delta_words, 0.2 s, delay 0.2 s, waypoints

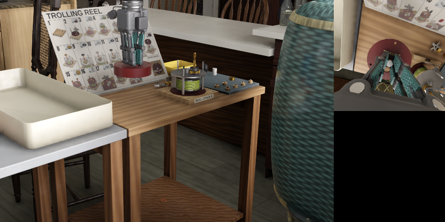R -101 328 1443, -1 100 1, 72 0 69, 16. Camera 473, 0 33 95, 100 -1 0

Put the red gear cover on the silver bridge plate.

R right 85 up 56 away 42 cw 1 tipright 1 close 8
